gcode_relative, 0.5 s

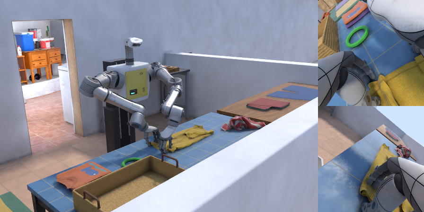R 514 -235 20, 0 13 -99, 0 99 13, 41, tips 14 22 134, 25 79 135, 6 79 135, -11 80 132. L 654 -247 20, 0 13 -99, 1 99 13, 41, tips 14 -22 134, 25 -80 136, 6 -80 135, -11 -80 131. Base. Camera 1877 -1523 810, -68 68 -28, 71 70 -3

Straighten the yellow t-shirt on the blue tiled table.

T1 G91 G1 X0.0 Y2.6 Z0.5 A0.0 B0.0 C0.0 S25.4
T1 M100 (thumb) 1.4 5.7 0.0
T1 M100 (index) 0.0 -8.6 0.0
T1 M100 (middle) 0.0 -8.9 0.0
T1 M100 (ring) 0.0 -8.9 0.0
T2 G91 G1 X0.5 Y3.4 Z-0.6 A0.0 B0.0 C0.0 S22.6
T2 M100 (thumb) 1.9 -7.6 0.0
T2 M100 (index) -0.1 10.5 -0.1
T2 M100 (middle) 0.0 9.2 0.1
T2 M100 (ring) 0.0 7.9 0.0
